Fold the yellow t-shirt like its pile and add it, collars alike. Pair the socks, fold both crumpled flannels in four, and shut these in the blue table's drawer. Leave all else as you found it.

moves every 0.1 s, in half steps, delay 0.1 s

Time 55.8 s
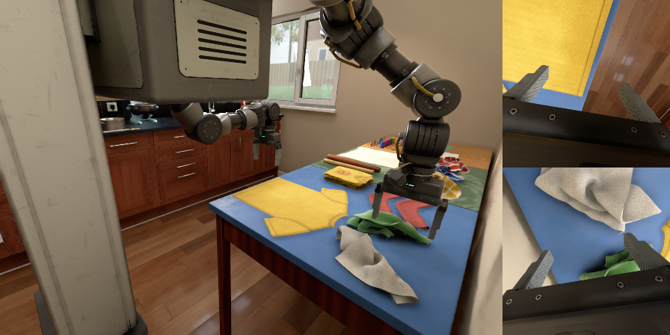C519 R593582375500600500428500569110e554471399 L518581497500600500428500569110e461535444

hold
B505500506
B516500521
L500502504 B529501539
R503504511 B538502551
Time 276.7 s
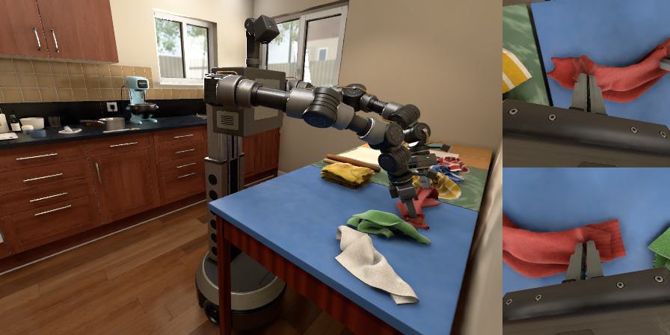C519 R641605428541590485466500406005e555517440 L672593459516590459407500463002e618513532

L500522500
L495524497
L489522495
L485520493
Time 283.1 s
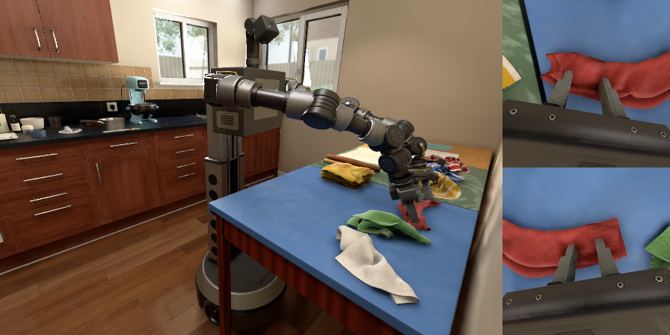C519 R640606427541590484464500407030e555518440 L673607460517590460407501463042e611527527

R469510528503512507500 L482508515507514504500
R466514533505514508500 L478510517510516503500
R464516532506516509500 L477510514510516503500
R461520533505516510500 L476510513510516503500
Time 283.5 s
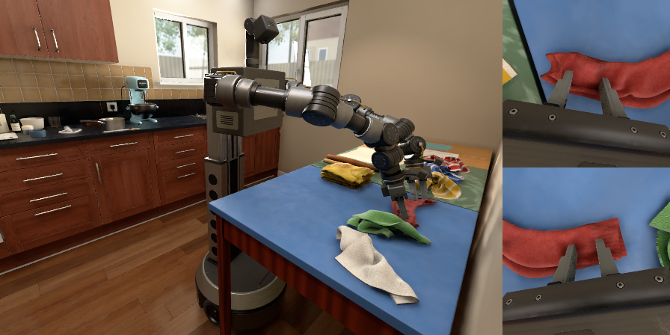C519 R634607432536592482456500410030e555516438 L670607463512592463404501472042e614524529

R461522533505516510500 L477512512510516503500
R460522534505514510500 L477512512510516503500
R460524534508514510500 L478512510510516503500
R459524533508516510500 L476512509510518503500
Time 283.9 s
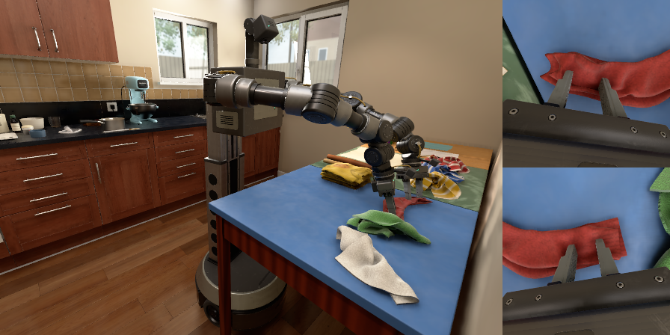C519 R627607438530593481447500415030e554514437 L665607465507594466402501483042e615521530

R457524532510520511500 L475510506511520502500
R455524529510520511500 L473510502511520502500
R451524527510520511500 L471510499511520502500
R447524522510520511500 L466508494511520502500
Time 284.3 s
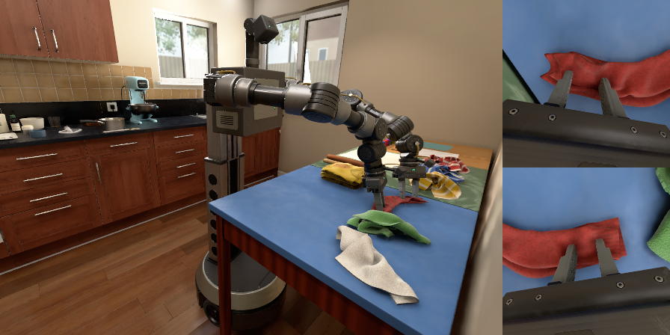C519 R620607444524595481437501423030e553514435 L660607466502596472400501495042e615519529

R445524521510520511500 L462508489512520500500
R445522518510520511500 L460506485512520500500
R444520515510520511500 L459504482512520500500
R448520513509518508500 L464504483509518501500
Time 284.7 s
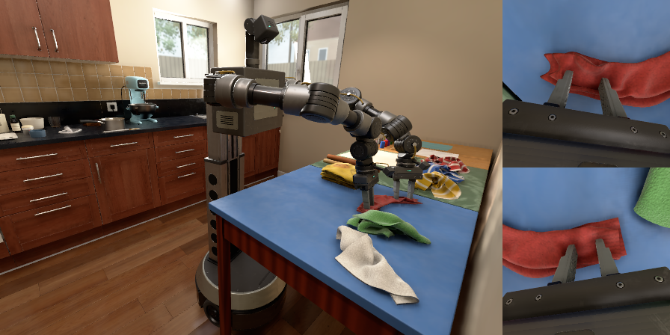C519 R610607448516597483427500431030e552514432 L653607464499598479400501509042e611517524

R454518510508516507500 L468502483507516500500
R463516508508512507500 L476502485506512501500
R473514507506510506500 L481502489504510500500
R482514503
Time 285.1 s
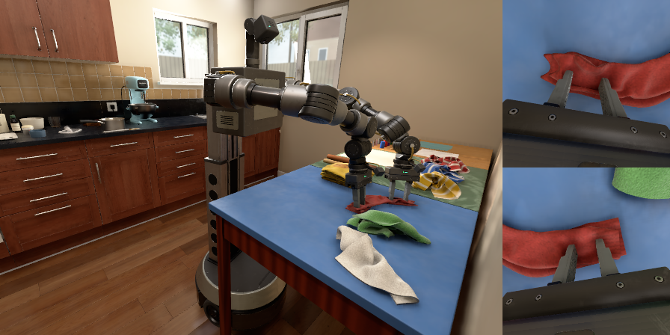C519 R603607449512598485422500438030e550514429 L648607461497598483402500517042e607517521

hold
L501502498
hold
hold
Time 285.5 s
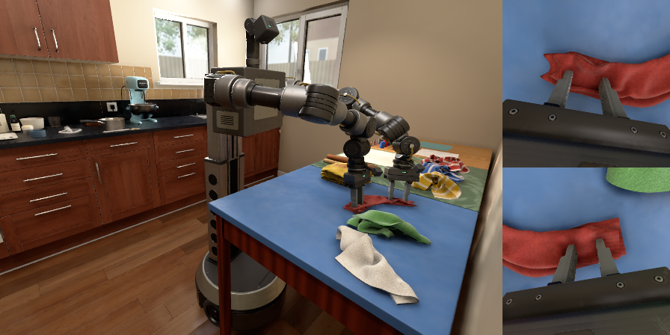C519 R603607450511598485421500439030e550514429 L647607461497598483402500518042e607517520

hold
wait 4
R486510503 L492504498502500501500
R473508507503502502500 L481504496503502499500
R457508509505504503500 L465504495504502500500
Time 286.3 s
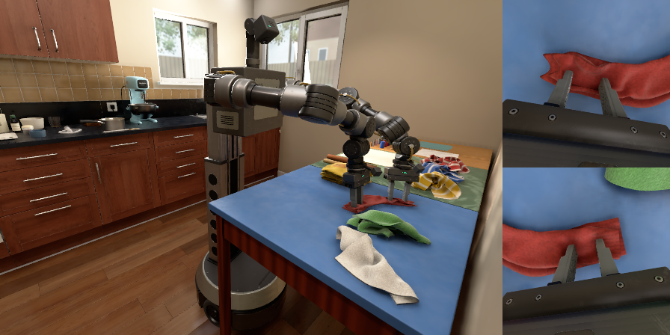C519 R601607450511598486421500439030e549514428 L646607460497599484402500519042e607516520

R446510512507504504500 L455502496504504500500
R439510512507504504500 L448502497504504500500
R438510509505504503500 L447502498505504499500
R439510508505504503500 L447502498505504499500
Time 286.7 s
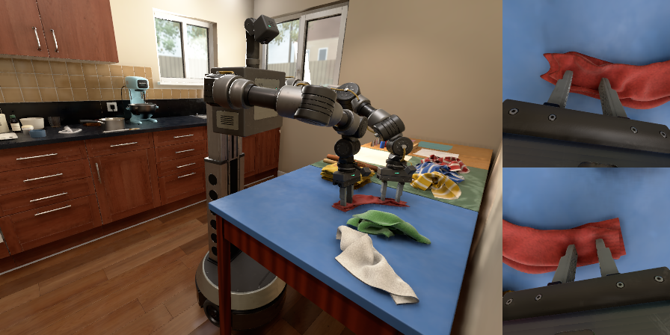C519 R590607452508599489419500441030e545515422 L637607460498599487402500521042e608511520

R440510506507504504500 L447502498504504500500
R442508503507506504500 L447502498504504500500
R442508500506506506500 L447502498504504500500
R444508496504502505500 L448502501505502499500
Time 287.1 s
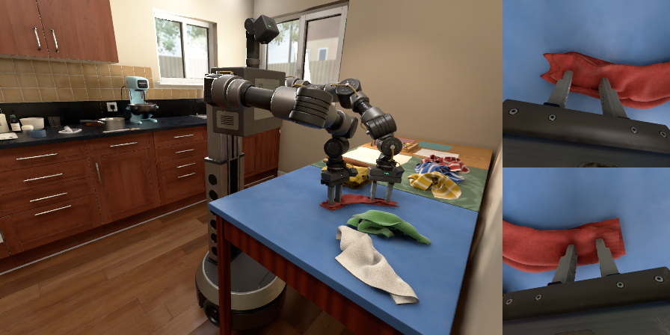C519 R580607453506599492417501444030e540516416 L626607460498599490403500524042e607507520

R445508495505498503500 L447502503504498500500
R447506491503494502500 L446502505504494500500
R445506490503488502500 L446502505504488500500
R446506488502486504500 L445502506503486499500
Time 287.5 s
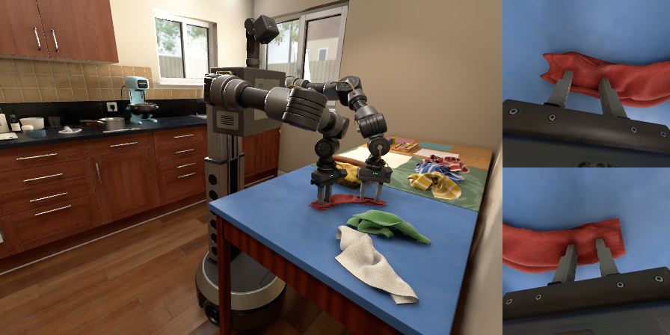C519 R569607452505600494419501441030e534517410 L616607461498600493402500520042e607505519

R446506486502484504500 L445502509502484501500
R447506484503484502500 L447504510502484501500
R448506482502484501500 L445504509502484501500
R450504479502486501500 L445502506503486499500
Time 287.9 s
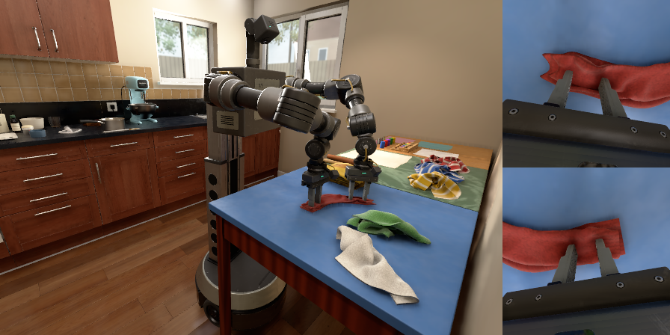C519 R560607450504600496426501433030e528517405 L605607463499600493400500509042e607504519

R451504477501484503500 L445504506503484499500
R456506473502484504500 L445504506502484501500
R459506471502482501500 L446504505502482501500
R460504469502480501500 L445504502502480501500
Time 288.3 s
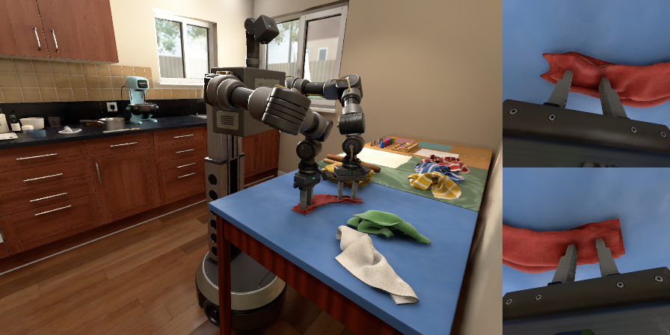C519 R551607445504600497434500425030e520517399 L594607464500600495400500498042e606504518

R461504467500478500500 L444504499502480501500
R462504463500478500500 L443504498502478501500
R463504464500478500500 L443504498500478500500
R463504464502478501500 L443504498500478500500
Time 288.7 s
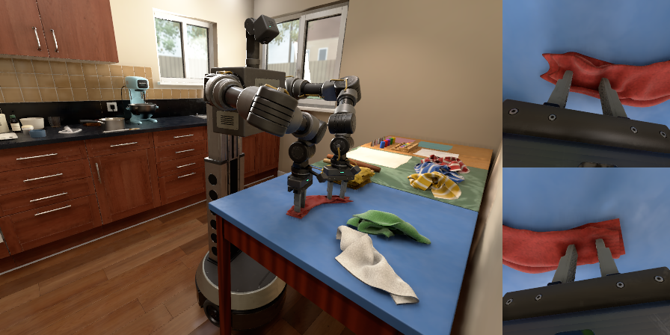C519 R544607439504600498446500416030e510516394 L584608464501600495401500484042e603506516

R462504466502478501500 L444504496500478500500
R466504468500480500500 L449504495502480501500
R471504471500482500500 L455504494502482501500
R478504478499486502500 L466504494500486500500
